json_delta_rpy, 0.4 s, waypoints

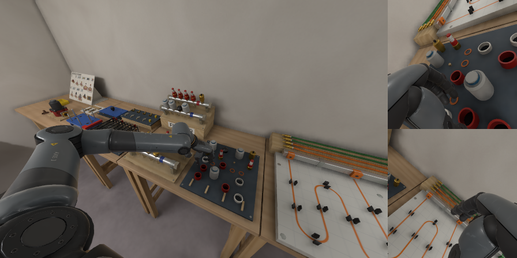R 401 -365 403, -1 0 -100, 100 0 -1, 96, tips 17 -13 122, 29 106 123, 6 107 125, -18 107 121. L 556 149 63, 0 0 -100, -64 77 0, 43, tips 17 -17 124, 26 -77 125, 6 -77 125, -13 -40 67. Base. Head 22 36. Camera 132 33 577, 75 30 -58, 37 -93 0

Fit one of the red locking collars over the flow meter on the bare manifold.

{"right": {"position": {"x": 0.0, "y": 0.1, "z": 0.0}}, "left": {"position": {"x": 0.3, "y": 0.2, "z": -43.8}, "grip": 0.45, "thumb": {"thumb_x": 0.0, "thumb_y": 0.1, "thumb_z": 0.0}, "index": {"index_x": 0.5, "index_y": -0.4, "index_z": 0.0}, "ring": {"ring_x": -0.1, "ring_y": 0.0, "ring_z": 0.1}}}
